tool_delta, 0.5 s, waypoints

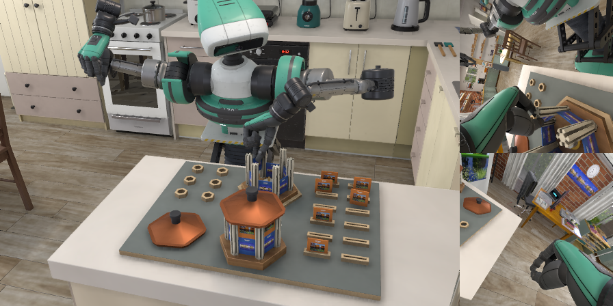R -403 431 1301, 0 100 0, -38 0 -92, 0, tips 13 41 123, 19 51 125, 6 44 68, -10 41 60, -21 40 55. L 55 605 1113, -22 91 -36, 74 -9 -67, 0, tips 15 -38 125, 17 -51 125, 6 -44 65, -10 -42 59, -22 -41 53. Base. Camera 718, -1 47 88, 100 3 0

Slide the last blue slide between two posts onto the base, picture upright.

R500500500t501502499i500497499m500500500r500500500l500500500 L512498525500500500500t500501500i500499501m500500500r500500500l500500500 B500500500
